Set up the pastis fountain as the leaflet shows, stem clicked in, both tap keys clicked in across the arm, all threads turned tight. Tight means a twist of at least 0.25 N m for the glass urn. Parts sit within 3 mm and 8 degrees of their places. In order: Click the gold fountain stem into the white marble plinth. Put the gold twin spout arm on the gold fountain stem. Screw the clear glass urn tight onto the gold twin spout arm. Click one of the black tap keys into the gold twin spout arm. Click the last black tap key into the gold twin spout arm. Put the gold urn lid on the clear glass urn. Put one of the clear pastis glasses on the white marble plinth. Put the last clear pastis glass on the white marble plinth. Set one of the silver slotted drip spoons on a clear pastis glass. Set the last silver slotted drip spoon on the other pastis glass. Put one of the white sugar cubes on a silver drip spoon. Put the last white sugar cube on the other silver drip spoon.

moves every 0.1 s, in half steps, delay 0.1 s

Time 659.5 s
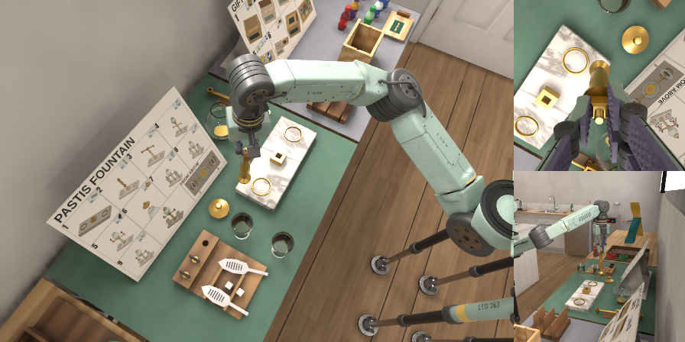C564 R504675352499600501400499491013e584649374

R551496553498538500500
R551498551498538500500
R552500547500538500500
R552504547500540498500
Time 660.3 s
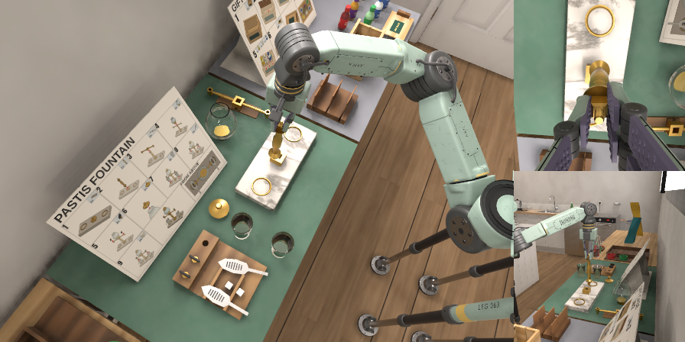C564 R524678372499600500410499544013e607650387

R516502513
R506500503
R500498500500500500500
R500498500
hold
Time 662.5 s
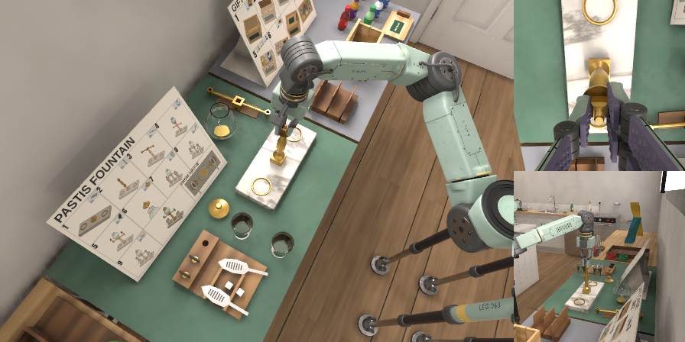C564 R526687373499600500413499548014e611654390

R500526500e504504503
hold
hold
R500510500
R500496500
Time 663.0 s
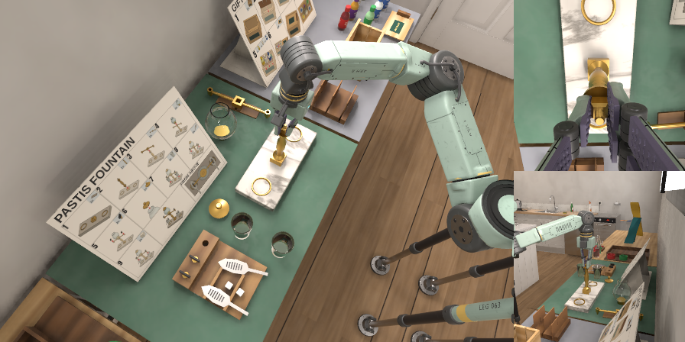C564 R526687373499600501412499548013e611653390

R500494498
hold
hold
R500496498
R500502498500500500520
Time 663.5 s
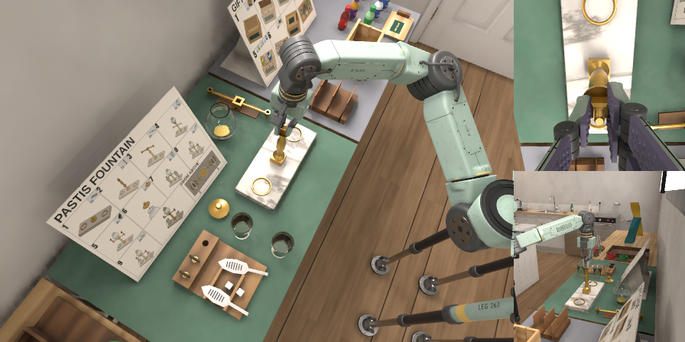C564 R526687373500600500412500548013e611653390

hold
hold
R500502500
hold
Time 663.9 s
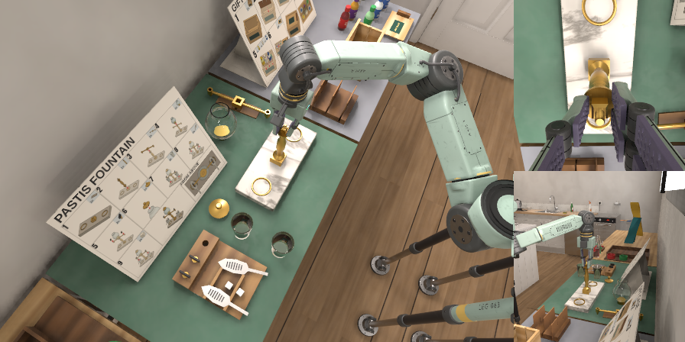C564 R526687373500600500412500548031e611653390

hold
R500498500
R500476500
R500452502500502500500
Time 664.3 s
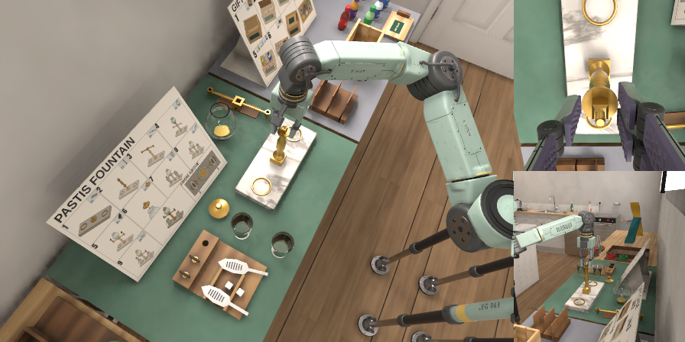C564 R526686373500600500413500548034e610652389

R496436509500512500500
R490434520500524500500
R486450532500534500500
R482472539500538500524
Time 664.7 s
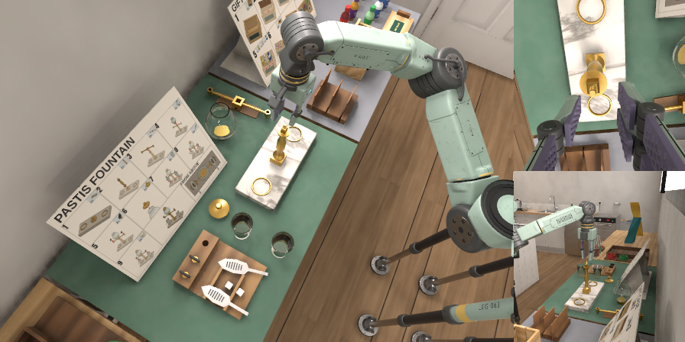C564 R524673377500600500421500561034e608645385

R482500543500540498500
R480518549500540498500
R480538553500540500500
R480554551500540502500
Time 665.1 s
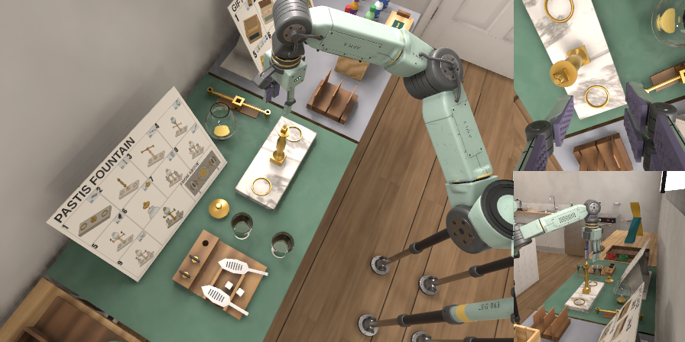C564 R520676387501600499442501581056e604646384

R477574545502538500500
R474588542502536500500
R478580530502528502500
R484558519502520502500
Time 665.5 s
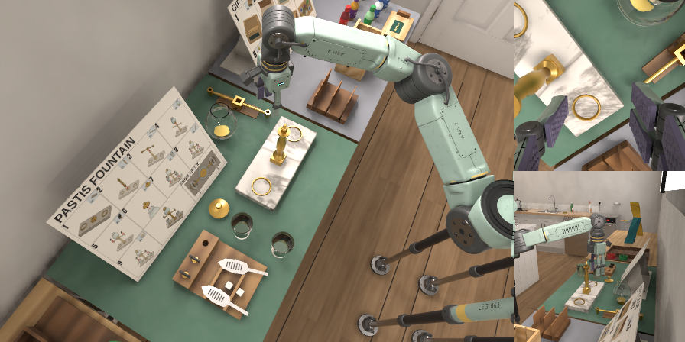C564 R515692395501600499464501593058e602653386

R493528507
hold
R500502500500500500500
hold
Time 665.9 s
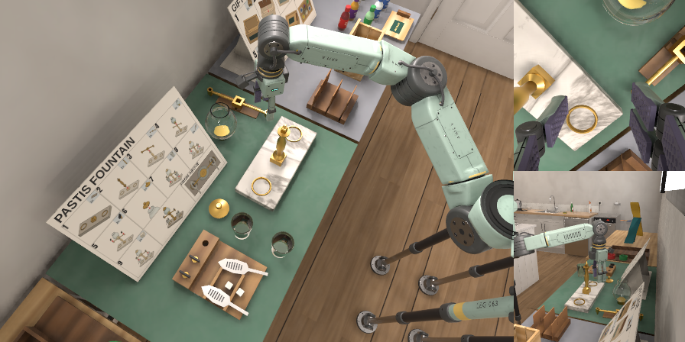C564 R514696396500600500468500595058e602655387

B501500500
B509497500
B520493500
B528490499
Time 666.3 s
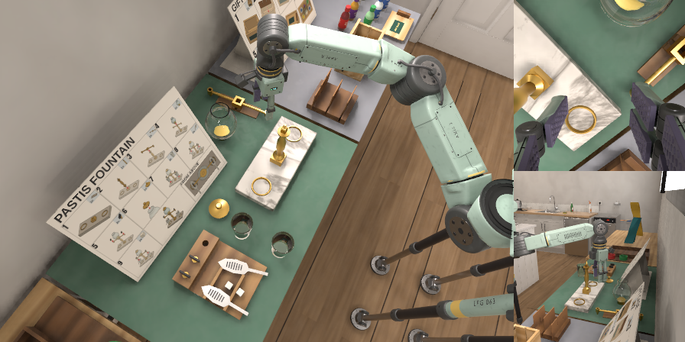C564 R512695398500600500468500595058e599655389

B525491499
hold
hold
hold
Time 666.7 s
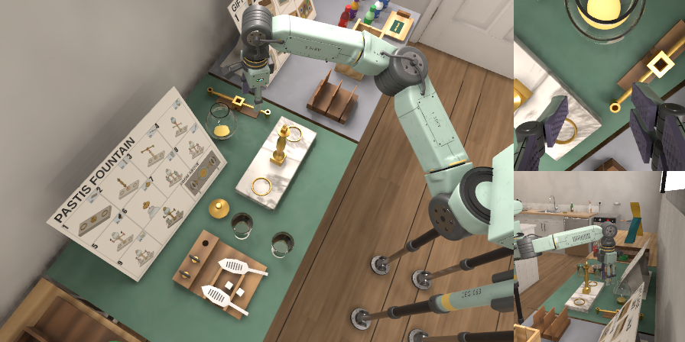C564 R506696404500600500468500595058e593655394

hold
hold
hold
hold
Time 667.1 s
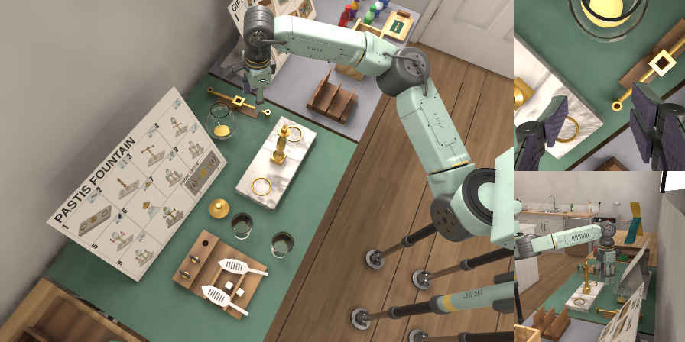C564 R506696403500600500468500595058e594655394

hold
R500502502500502500500
R494508509500510500500
R488516520500518500500
